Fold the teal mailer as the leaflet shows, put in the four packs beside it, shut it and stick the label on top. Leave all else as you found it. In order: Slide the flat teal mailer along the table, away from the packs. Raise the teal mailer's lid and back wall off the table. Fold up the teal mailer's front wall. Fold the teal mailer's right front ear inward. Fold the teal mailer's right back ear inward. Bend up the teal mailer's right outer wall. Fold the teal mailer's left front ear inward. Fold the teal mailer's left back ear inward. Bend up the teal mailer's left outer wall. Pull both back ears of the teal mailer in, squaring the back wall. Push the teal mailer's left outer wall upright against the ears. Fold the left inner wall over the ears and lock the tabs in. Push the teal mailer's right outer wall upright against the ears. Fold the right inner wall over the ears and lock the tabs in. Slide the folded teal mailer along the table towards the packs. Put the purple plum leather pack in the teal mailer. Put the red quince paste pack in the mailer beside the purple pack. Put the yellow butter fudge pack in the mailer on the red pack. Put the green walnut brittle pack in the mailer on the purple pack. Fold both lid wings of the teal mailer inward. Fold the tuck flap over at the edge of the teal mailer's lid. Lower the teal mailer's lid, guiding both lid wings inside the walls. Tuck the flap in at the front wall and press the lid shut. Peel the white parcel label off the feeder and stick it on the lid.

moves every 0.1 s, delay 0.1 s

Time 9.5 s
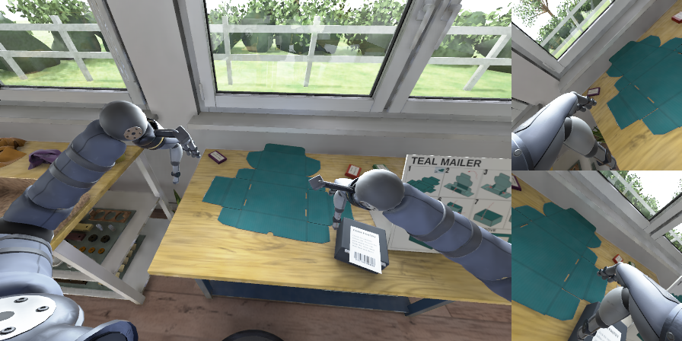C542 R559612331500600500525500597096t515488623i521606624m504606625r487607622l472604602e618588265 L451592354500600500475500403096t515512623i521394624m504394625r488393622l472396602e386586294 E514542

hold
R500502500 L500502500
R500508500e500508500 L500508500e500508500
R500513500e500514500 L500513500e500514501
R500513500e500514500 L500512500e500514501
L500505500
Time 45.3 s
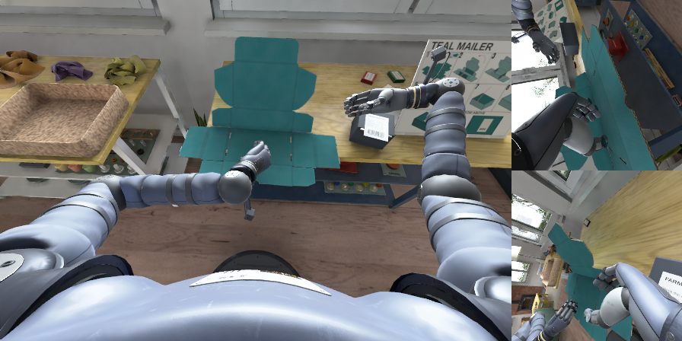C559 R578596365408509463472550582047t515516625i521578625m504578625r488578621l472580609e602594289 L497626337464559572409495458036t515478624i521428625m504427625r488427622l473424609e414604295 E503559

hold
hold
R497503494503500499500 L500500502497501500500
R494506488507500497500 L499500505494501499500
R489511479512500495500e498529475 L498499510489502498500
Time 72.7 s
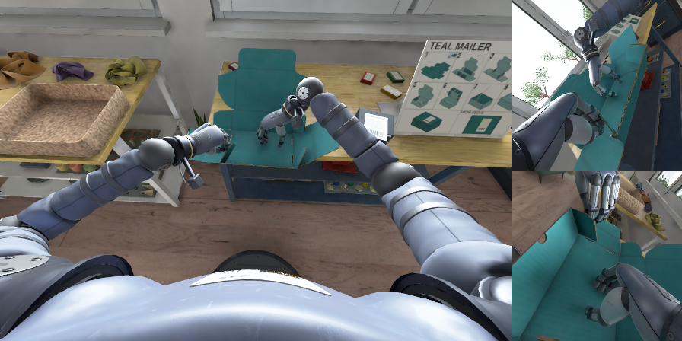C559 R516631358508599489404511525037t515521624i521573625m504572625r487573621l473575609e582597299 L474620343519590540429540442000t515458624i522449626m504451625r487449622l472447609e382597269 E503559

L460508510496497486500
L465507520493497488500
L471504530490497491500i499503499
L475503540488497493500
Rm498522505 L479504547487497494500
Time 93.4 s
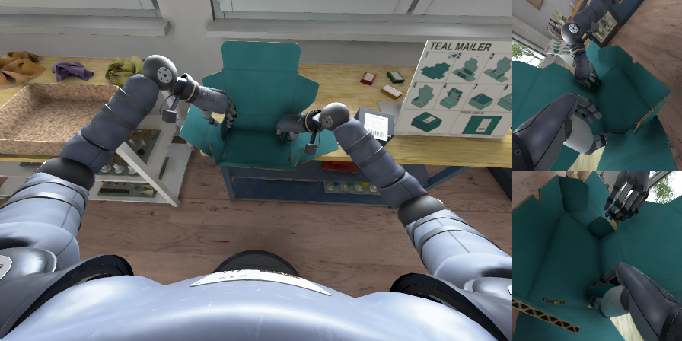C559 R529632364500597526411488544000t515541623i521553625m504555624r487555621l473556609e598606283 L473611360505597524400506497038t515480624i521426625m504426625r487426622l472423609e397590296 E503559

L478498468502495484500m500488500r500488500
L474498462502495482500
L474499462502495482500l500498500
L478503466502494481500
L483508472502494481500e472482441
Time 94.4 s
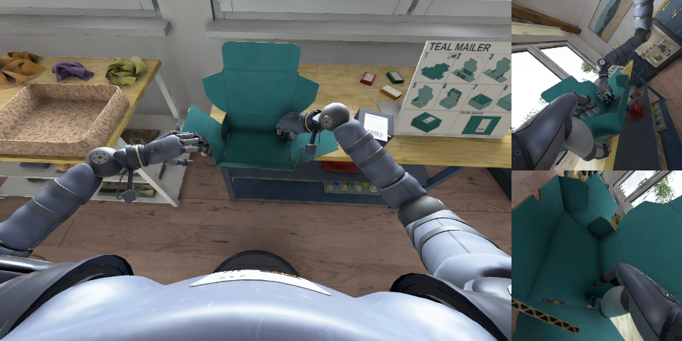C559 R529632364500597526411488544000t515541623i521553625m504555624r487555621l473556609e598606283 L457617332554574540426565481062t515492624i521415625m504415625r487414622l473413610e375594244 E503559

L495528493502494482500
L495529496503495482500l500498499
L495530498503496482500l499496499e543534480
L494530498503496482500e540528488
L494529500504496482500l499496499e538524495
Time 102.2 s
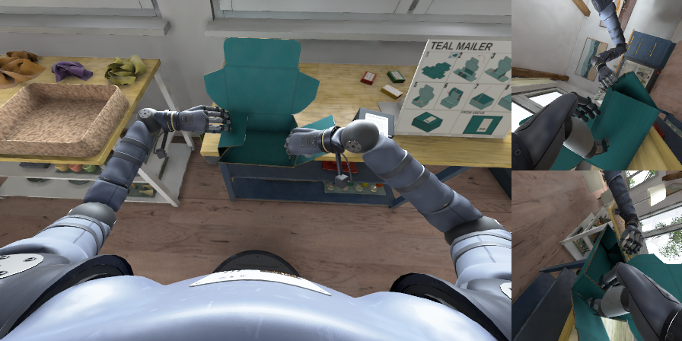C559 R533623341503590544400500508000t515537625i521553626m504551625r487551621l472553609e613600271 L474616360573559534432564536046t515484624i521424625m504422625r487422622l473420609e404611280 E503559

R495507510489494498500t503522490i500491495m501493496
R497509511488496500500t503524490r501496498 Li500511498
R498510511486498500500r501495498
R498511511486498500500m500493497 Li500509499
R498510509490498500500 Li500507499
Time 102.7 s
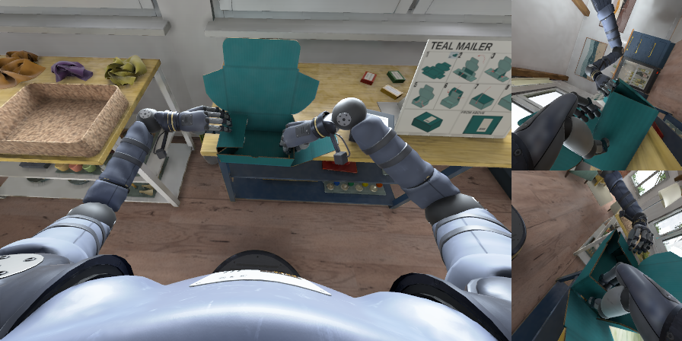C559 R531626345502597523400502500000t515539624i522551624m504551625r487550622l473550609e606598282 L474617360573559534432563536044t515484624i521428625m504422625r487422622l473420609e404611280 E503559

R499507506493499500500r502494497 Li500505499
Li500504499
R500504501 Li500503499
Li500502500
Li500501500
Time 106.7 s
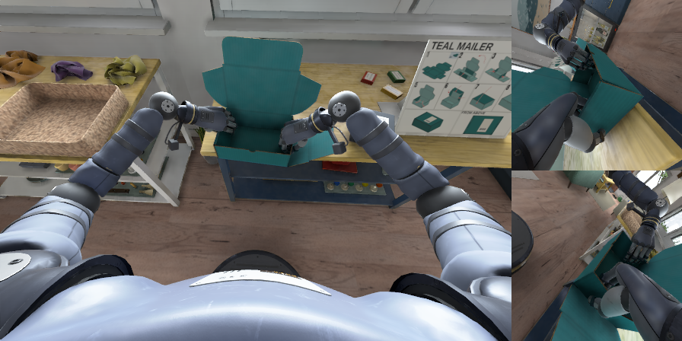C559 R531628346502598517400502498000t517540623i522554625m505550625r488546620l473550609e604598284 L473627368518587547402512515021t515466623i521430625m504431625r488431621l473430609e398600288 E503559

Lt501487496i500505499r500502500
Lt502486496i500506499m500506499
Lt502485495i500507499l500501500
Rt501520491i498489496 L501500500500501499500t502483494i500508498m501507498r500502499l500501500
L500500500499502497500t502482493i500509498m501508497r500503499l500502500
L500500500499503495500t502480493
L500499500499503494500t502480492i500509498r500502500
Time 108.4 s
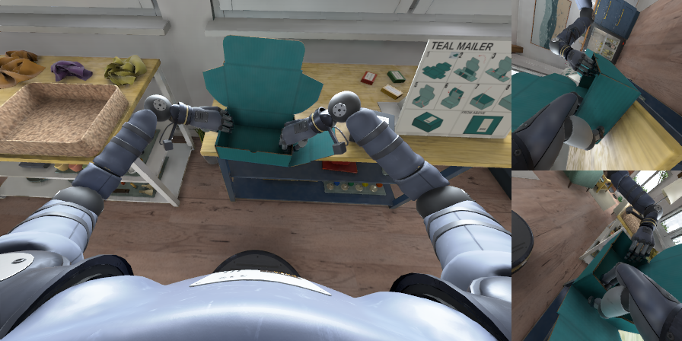C559 R531628346502598517400502498000t516539624i520553624m505550625r488547621l473550609e604598284 L473627368534583544406526523010t516461622i521436624m504436625r488435621l473433609e400602286 E503559

Lt502477489i500508497m501507497l500503500
L502500499500499501500t501484494i500504499m501505498
L502502499502497504500t501490497i500501500m501503499r500502500
R499501500500501501500 L503504499505494508500t500494498i500499500m500502499l501503499
L504507498506491512500t500496498i500498500r500501500
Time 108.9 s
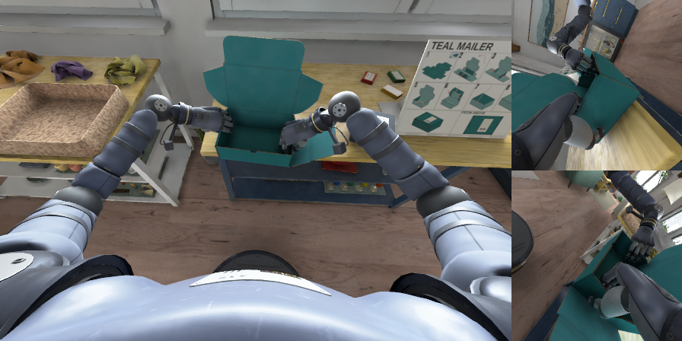C559 R531628346502598517400502498000t516539624i520553624m505550625r488547621l473550609e604598284 L473628368529584546405521521010t516461623i521436624m504436625r488435621l472434609e399602286 E503559

R500501500 L503509498506492512500t500497499i500497500m500501499
Rt501521491i500492497m500491495 L503509498506493510500t500498500i500499500l500499500
L502511499504495506500m500501500
L501514499
L500513500500500501500
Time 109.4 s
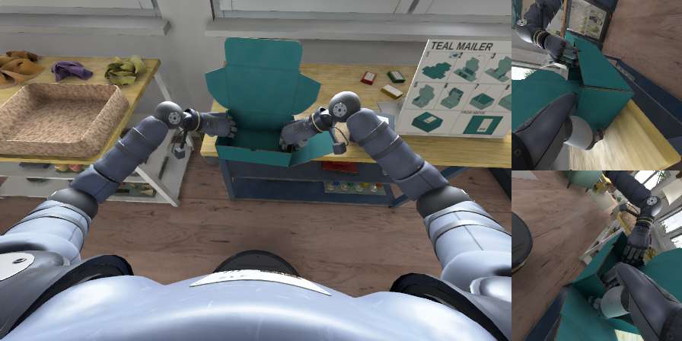C559 R531628346501599517400501499000t516539623i521553625m505550625r488547621l473550609e604598284 L474631368509582557401504510014t514464623i521434624m504436625r488436621l473435609e398602285 E503559

L499514500l499499500
L499514500
hold
Lt502497499
hold
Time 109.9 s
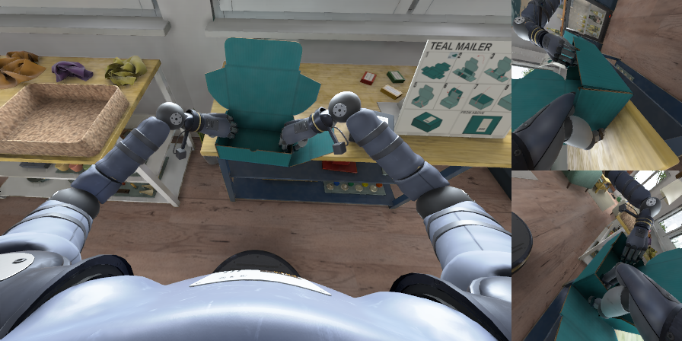C559 R531628347501598517400501499000t516539623i521553625m505550625r488547621l473550609e604598284 L474632368509583555401504510014t514464624i521434624m504436625r488436621l472434609e398602286 E503559

hold
L499510501501499502500t502494498i500501500m500502499
L500507501499498504500t503484494i500507498m500505498r500501500
L500502502497498505500t504474488i499512496m500508497r500503499l500501500
Rt500521492r501496498 L500496502496498504500t505471487i499513496m500509497
L500493501497500500500r500504499
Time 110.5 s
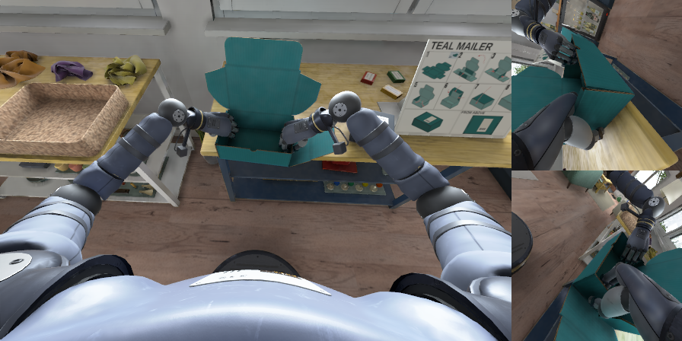C559 R531628346501599517400501499000t516539624i521552625m505550625r488548621l473550609e604598284 L473631368503586551400498508005t514459622i520440623m504439624r487437621l472434609e399600288 E503559

L500492500498503494500t504476489m501508498r500502500
L499494500498504491500t504476488i500509497m501509497l500501500
L499496501498505490500i500510497r501503499
L499496501499505491500t505475488r501504499
L500497500499504493500t505474487
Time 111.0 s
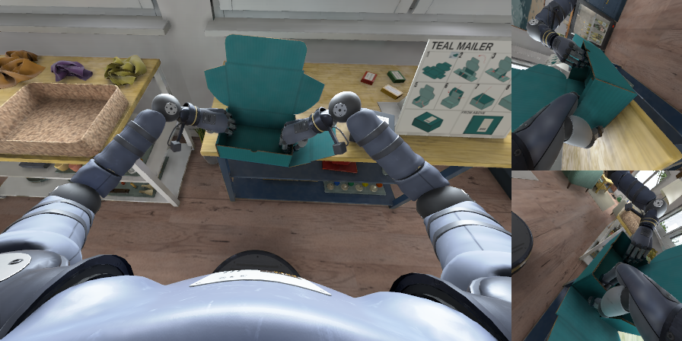C559 R531628346501599517400501499000t516539624i521553625m505550625r488547621l473550609e604598284 L473629368516587547402511514004t514459622i520441623m504439624r488437621l472435609e399600288 E503559

L500498499r500503499l500501500
hold
hold
L501501499501499500500t504477489i500508497m500508497
L502502499503498502500t503481492i500505498m500507498r500502499e496498498
L502504499505496505500t503484494i500503499m500506498
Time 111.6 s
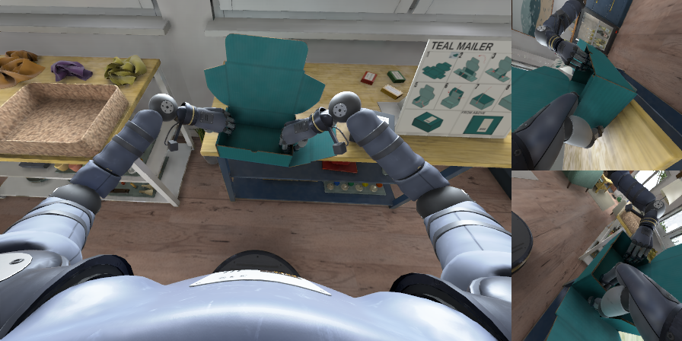C559 R531628346501598517400501499000t516539624i521552625m505550625r488547621l473550609e604598284 L473629368520586547402514516004t514459622i521440624m504439625r488437621l473434609e399601287 E503559

Rt501522491i500493498 L502506499507495506500t503486495i500502499m500505498r500502500
L502509498506496506500t502488495r500501500
L501510498505497504500t502489496i500501500
L501512499t502490496m501505498r500502499
L501515499i500501500
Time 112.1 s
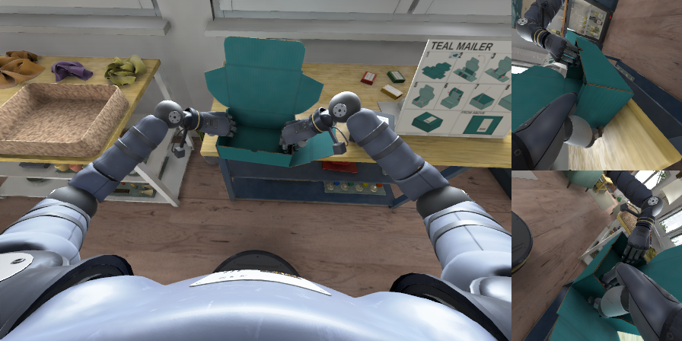C559 R531628346501598517400501499000t516539624i521553625m505550625r488547621l473550609e604598284 L474631368509582556401504510005t514459623i521439624m504439625r488437621l472435609e397601285 E503559

L500516499t502491497
L500516498t503490496m500503498r500501500
L499515498
Lm500503499
hold
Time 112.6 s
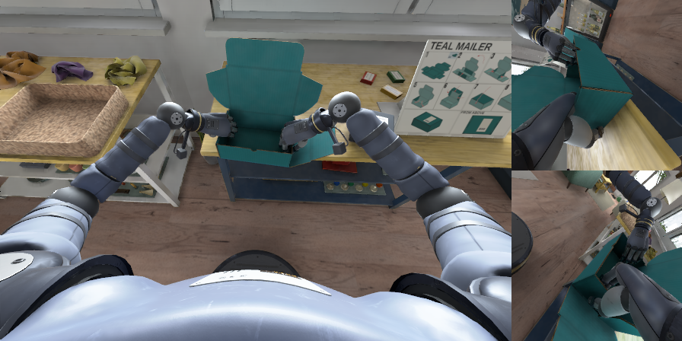C559 R531628346501599517400501499000t516539624i521553625m505550625r488548621l473550609e604598284 L474632368508583555400504509006t514460623i521440624m504439625r488437621l472436609e398601286 E503559

hold
Rt500511496i499496498m500495497r500498499 Lt503482493i500505498m500506498r500502500
Rt500499500i500499500m500499500r500499500 Li500506498m500505498
R500500501t500498500i500502500m500502500r500502500l500502500 L499512499t501494498i500502499m500502499r500501500
R501498501t500498500i500503500m500503500r500503500l500503500 L499511500502501500500t500501500i500498500m500499500r500499500l500499500
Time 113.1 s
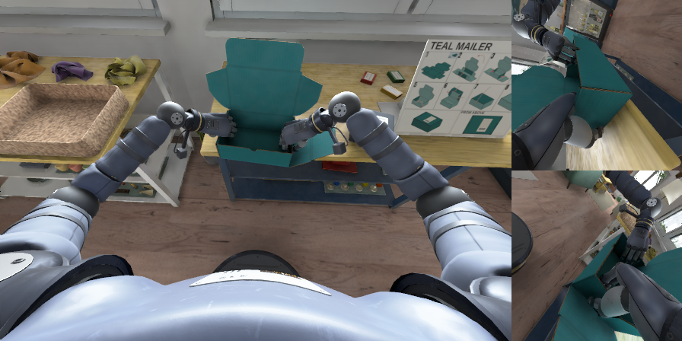C559 R531628346501599517400501499000t516538624i521553625m506550625r487548622l473550609e604598284 L474632368508583554400504509005t514460623i521440624m504439625r487437622l472436609e398601286 E503559

R502495501t500497500i500504500m500504500r500505500l500505500 L499508501t500503500i500497501m500497500r500497500l500497500
R502489500t499493500i500509500m500511500r500512500l499510500 L499504502502500500500t500504500i500496501m500496500r500496500l500496500
R503480498t499485500i500516500m500514500r500521500l499519500 L498499503501500500500t500504500i500495501m500495500r500495500l500495500
R503471497t499479500i500522500m499523500r500524501l499524501 L499492502499501500500t501516501i500485501m500489500r500490500l500489500
R504469494501502503500t499477500i500521500m499524500r500524500l500523501 L499475500495502501500t501524501i500478501m500482500r500487500l499481500
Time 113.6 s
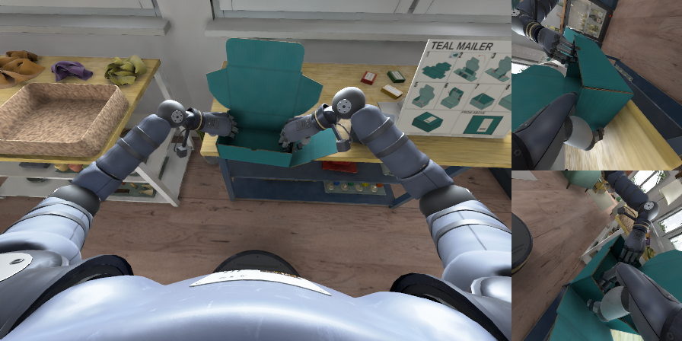C559 R532621345501598517400501499023t516527625i521566625m506563625r487564622l472565609e606595285 L474631368508585553401504509015t513465623i521435625m504434625r487433622l473431609e398600287 E503559

R505472490501504506500t500485500i500516500l500518500 L501459498490504503500t501523501m500485500r500484500l500486500
R507482486502506510500m499510500r500510499l501510499 L503453495487504504500i500491500m500489500
R507492484503508513500t500498500r500505500l501505499 L507458494485503504500t500507500l501498500
R507498482504510515500 L514473497484500503500l500498500
R507499482504510516500l500501500 L523487500484498502500
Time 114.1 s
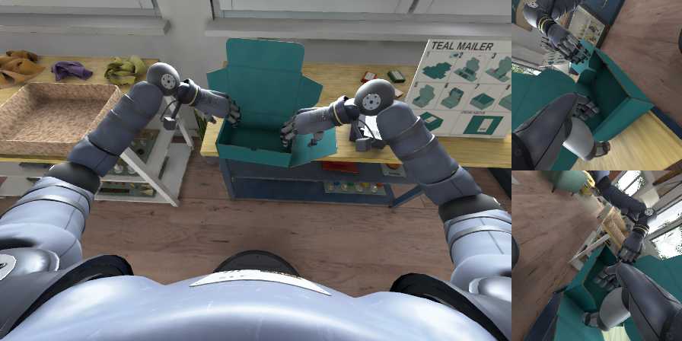C559 R534611339487597522402485509062t515508625i521585625m504585626r487586622l473587609e615596272 L476611366506594533401501514059t514490624i521416625m504416625r487415622l473414609e404589301 E503559

R507501484504510516500 L532501502485497501500
R505502486504511516500 L535510502486496501500
R504504489504511516500 L529512500488497501500t501500500
R503506490504511516500 L520509499492498500500
R502507490504510516500 L510505499
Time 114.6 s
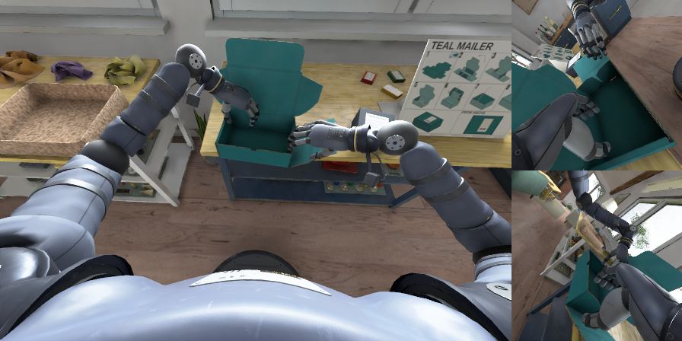C559 R536611332465587534414455526062t515508625i521585625m504585626r487586622l473588609e622600249 L491614365502600508400502509060t515491624i521416625m504416625r487415622l473413609e419588309 E503559

R502509489504510516500
R504514486504510516500e493513454
R506519482504510516500e485517448
R508523479504510516500e472524441
R510526478504511515500e454530437
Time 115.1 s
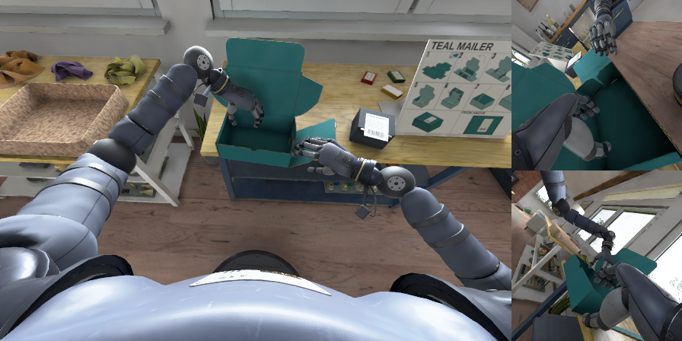C559 R538616325450572547435432535062t515508625i521585625m504585626r487586622l473588609e619606229 L493614365503600506400502508060t515490624i521416625m504416625r487415622l473413609e419588309 E503559

R510527478504510514500e442530439
R508525479504509513500
R506518484503506510500
R504511490501504506500
hold
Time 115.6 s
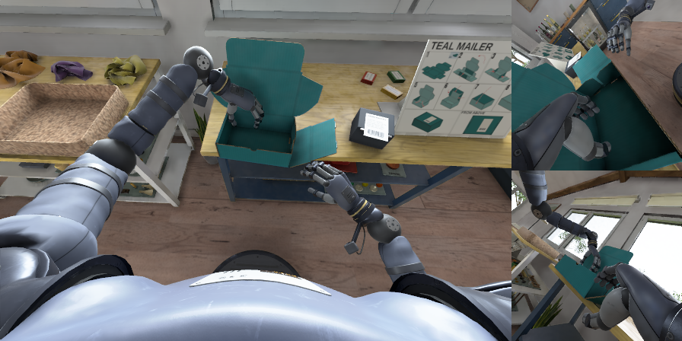C559 R543628315443554562462416539062t515508625i521585625m504585626r487586622l473588609e590619200 L493614365503600507400502508060t515490624i521416625m504416625r487415622l473413609e420588310 E503559

R500502499500500501500
hold
hold
hold
hold
L500500499
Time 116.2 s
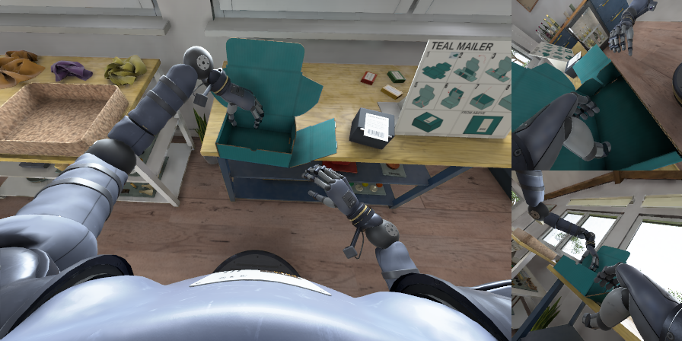C559 R543629314442553562464415539062t515508625i521585625m504585626r487586622l473588609e589619199 L493614365503600507400502508060t515490624i521416625m504416625r487415622l473413609e419588309 E503559

R499499500 L500499497
L499498497
hold
hold
R501505500502500502500 L500514500
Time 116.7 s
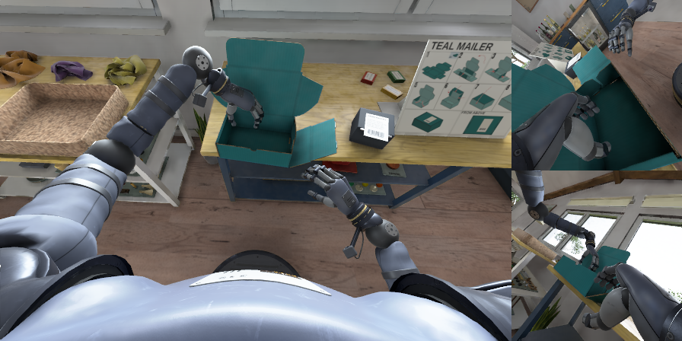C559 R543629314442553562464415539062t515508625i521585625m504585626r487586622l473588609e589619199 L493614364503600507400502508060t515490624i521416625m504416625r487415622l473413609e419589309 E503559

R503512501505501504500 L500529501
R505521503509503507500 L499537501500501500500
R506527506511504510500 L499536501
R504525512510506509500 L500530501500501500500
R501519519507507506500 L500523500
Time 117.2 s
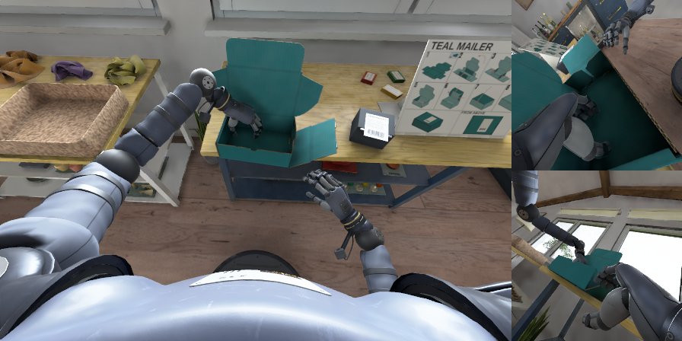C559 R545639317441535573478406527062t515508625i521585625m504585626r487586622l473588609e571627203 L492631365503600506400502510060t515490624i521416625m504416625r487415622l473413609e420595306 E503559

R498514526503507503500e483510522 L500516500
R497509530501507500500e489508522 L499515499
R495500528498505499500e495506517 L499516500
R494491523496502498500e506503510 L498515500t500499501
R493481517494496495500e529499506 Lt500498501i500499500
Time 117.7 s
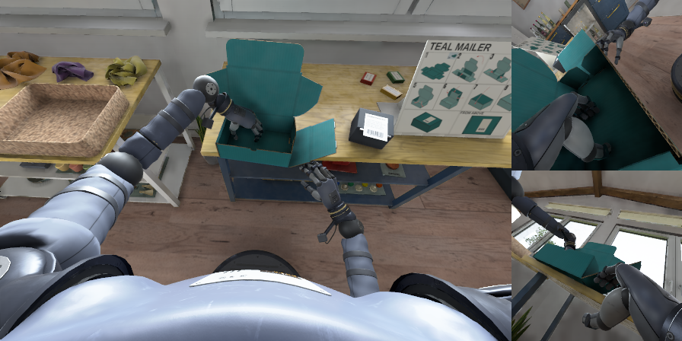C559 R543641332447533578482406527062t515508625i521585625m504585626r487586622l473588609e566631214 L493633365502600508400502510061t515492624i521416625m504416625r487415622l473413609e421596307 E503559

R494474512493491493500t500499500i500501500m500501500r500501500l500501500e547494508
R497474511495489491500e552491516 Lt500498501
R502478513499488489500i500503500e549489523
R506482515503488488500 Lt500497501
R510484517506489487500i500503500 Li500498501
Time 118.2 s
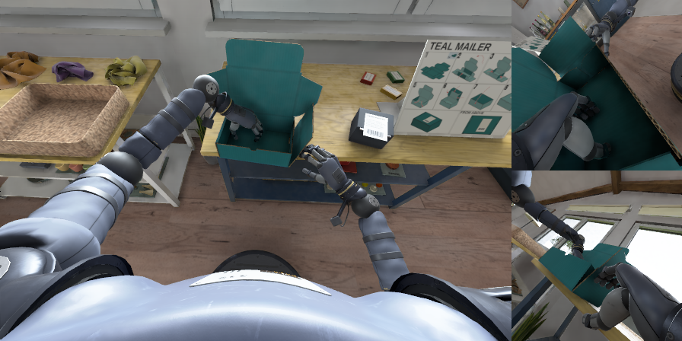C559 R543629337441547566460412526063t515507625i521585625m504586626r487587622l473589609e590626224 L493632365502600508400501509061t515492624i521416625m504416625r487415622l473413609e421595307 E503559

R511485518507489486500i500503500 Lt501497501
R511485518508488486500
R510485518508488487500 Lt501497500
R508485518507489487500 Li500501500m500501500
R498484517507489488500 Lt501493500i500503500m500502500
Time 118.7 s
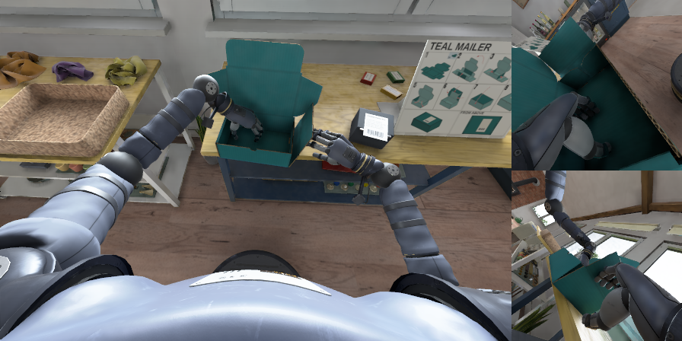C559 R548620346440553560435424502065t515507625i521587625m504586626r487587622l473589609e603620242 L493632365502600508400501510061t515492625i521416626m504416625r487415622l473413609e421595307 E503559

R488483516506489489500t500503500i500497500m500496500r500496500l500497500 Lt501489499i500505499m500503499
R478486514504490490500t500504500i500495500m500495500r500495500l500491500 Lt501490500m500502500
R471491512502493492500i500495500m500495500l500497500e501492528 Lt500492500i500503500
R469499511501495494500t500504500i500495500m500495500r500495500l500497500 Lt500494500i500502500m500499500
R471506511500496496500t500504500i500498501m500496500r500496500l500498500 Lt500495500i500501500
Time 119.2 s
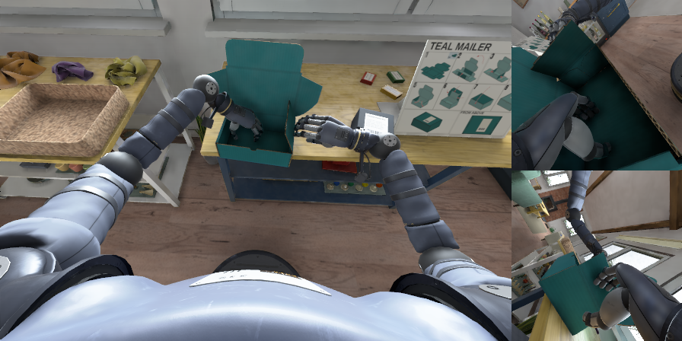C559 R539614351440558555425435486054t515511625i521577625m504581626r487582622l473583610e605615256 L493632366502600508400501509059t515492624i521418625m504418625r487415622l473413609e421595307 E503559

R479510510499497498500t500504500i500501501 Lt500496500i500499500m500498500
R488511507499497499500t500499500r500498500
Rt500504499i500497499m500498499 Lt500497500
R499504503t500502500i501500500m500499500
hold
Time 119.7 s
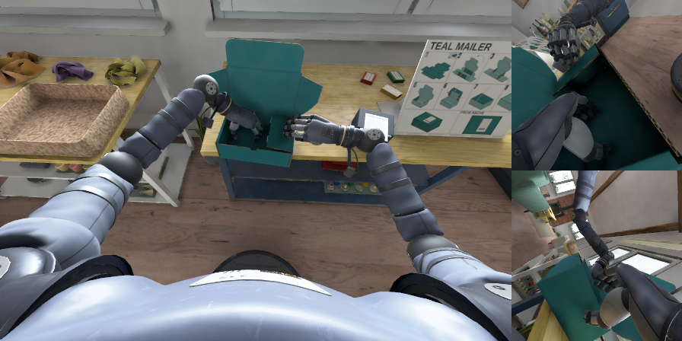C559 R532617354439560552424437482047t515516624i521578625m504577625r487578622l473580610e601616263 L493632365502600508400501510060t515492624i520418625m504416625r487415622l473413609e421596307 E503559

Rm500501500 Lt500498501i500499501
L498515500
R499502503499501497500
R498502504498503494500i500499500
R496501505497506490500
R495501505496509486500
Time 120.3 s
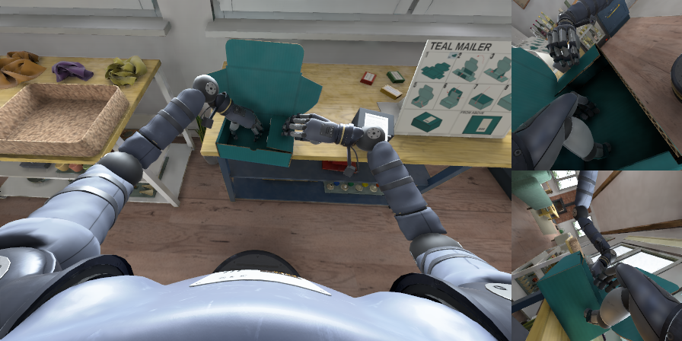C559 R531617354444564553420442486048t515516625i521579626m504578625r487578622l473580610e603614263 L493632366502600508400501510060t514492624i520418626m504416625r487415622l473413609e421596307 E503559

R495500505496510484500i500498499 Li501498500
R495500505495509483500
R496502506495509483500
R496504507496509483500i501498500
R497507507496509483500
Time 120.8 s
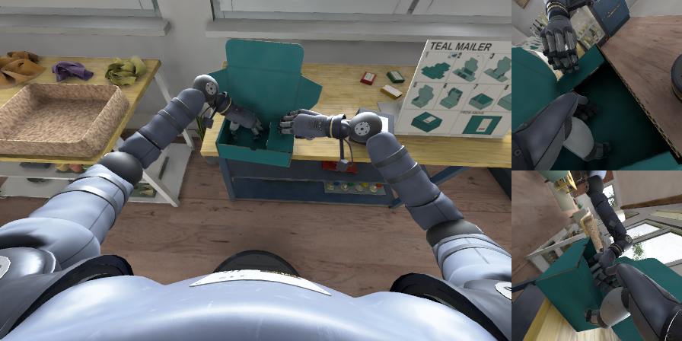C559 R530617356478581554405471506047t515516625i521578625m504578625r487578622l473580610e609605271 L493632366502600508400501509060t515492624i521418625m504416625r487415622l473413609e421596307 E503559

R497508508496509483500t500504500i500496501m500496500r500495500l500498500
R497510508496508483500t500505499i500500501m500495500l500497500
R498512508496507484500t500505500r500495500
R500515509497505486500t500505500i500501500m500495500r500494500l500497500
R502517509497504488500m500495500r500494500l500497500
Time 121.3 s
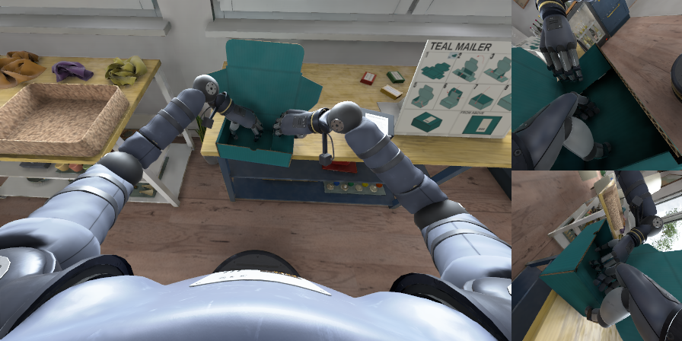C559 R530621358508586550402498519040t515521624i521579626m504573625r487573622l473577610e604603279 L493632366502600508400501509060t515492624i521418625m504416625r487415622l473413609e421596307 E503559

R503517508497503492500t500504500m500499500r500494500l500497500
R504516507498501495500t500504500m500501500r500494500l500497500
R504512506498500498500t500504500r500494500l499496500
R505509505t500504500r500494500
R505505504t500504500r500500499l500496500
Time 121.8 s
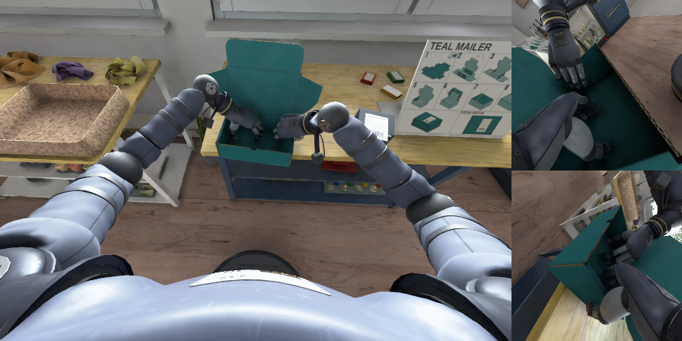C559 R532628361518587546403509522034t515527625i521578626m504573625r487564622l472572610e601603283 L493632366502600508400501509060t515491624i521418625m504416625r487415622l473413609e421595307 E503559

R506503503500500501500t500504500r500501500l500495500
R506501503500499502500t500504500l500494500
R505500503500498504500t499504500l500495500
R505500503500497506500t499504500r500499499l500494500
R505499503501496509500t500504500r500498499l500494500
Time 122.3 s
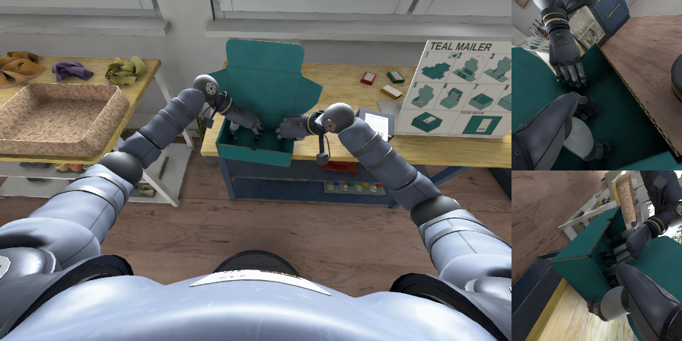C559 R534628361514587547402505519029t515532625i521578626m504573625r487568623l472565610e603603281 L493632366502600508400501509059t515491624i521417625m504416625r487415622l473413609e421595307 E503559

R504498503502495510500t500504500l500494500
R503498502502495510500t500504500r500498499l500499500
R503498502501496508500t500504500
R502499502501498506500t501511496i500493499m500496499r500501499l500510499
Rt502522490i499486498m500493498
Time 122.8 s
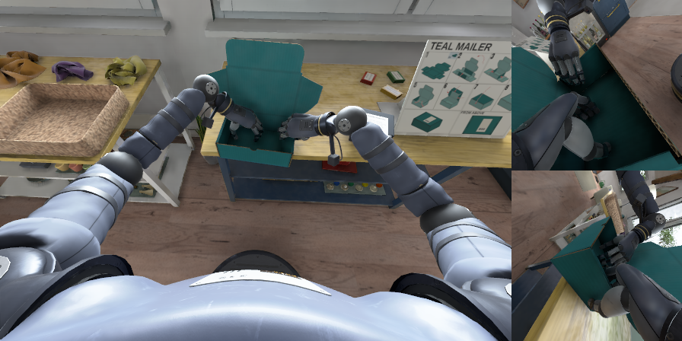C559 R534627361497587549401490511025t515536625i521578626m504574625r487569622l472563610e607603277 L493632365502600508400501509060t515491624i521418625m504416625r487415622l473413609e421595307 E503559

Rt504531484i499481496m500489497r501498499
Rr501496499
R499499502t503528486i500484496m501490497l500498500
hold
hold
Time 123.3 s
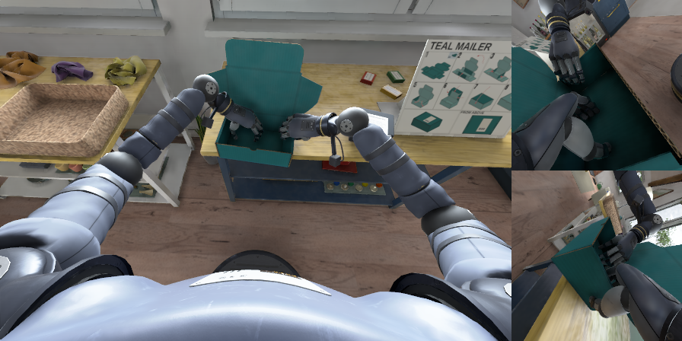C559 R534627361495586550401488511017t516540623i521573625m504571625r488569621l472571609e607603275 L493632365502600508400501509060t515492624i521418625m504416625r487415622l473413609e421595306 E503559

hold
R499499502500499501500l500501500
R499499501500498503500
R499498501500497505500i499488497r500497500
R499497501501496507500
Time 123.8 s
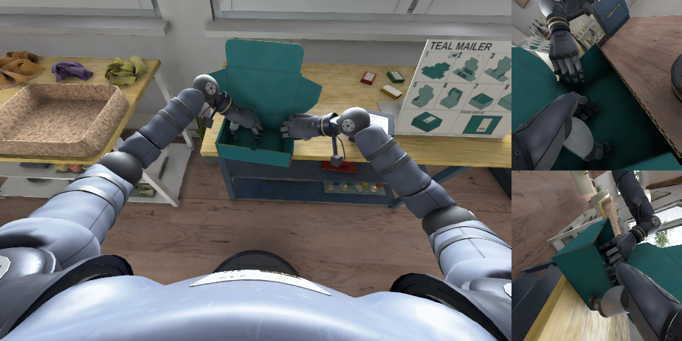C559 R535627361492586550401486509013t516541623i521570624m505569624r488568621l472570609e607603275 L493632365502600507400501509060t515492624i521418625m504416625r487415622l473413609e421595306 E503559

R498497501501496508500t502527486i499489497m500493498l500498500
R498497501501496508500t502527486m500493498r500496499
R498496502501497506500
R497496502501498504500i500491498r500496499l500498500
Rm500494498
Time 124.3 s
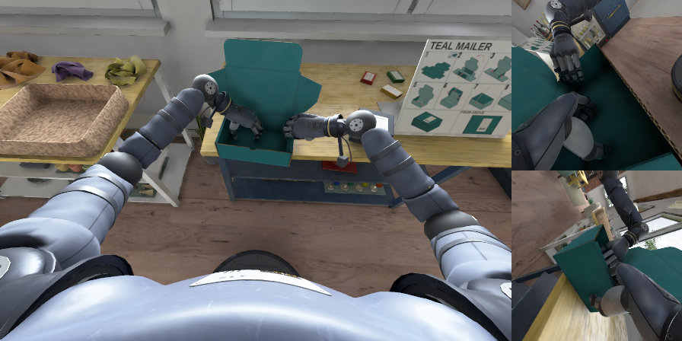C559 R535626361480584551403475503009t516543623i521567624m505566624r488566621l472569609e608604273 L493632365503600507400502510060t515493624i521419625m504416625r487415622l473413609e420596306 E503559

R497497501500499502500
Rt501527486r500496499l501500500
Rm500495498
hold
Rl500499500
Rt501523489i500494499m500496499
R496498501501501499500t499516493i500498500m500498499r500497499
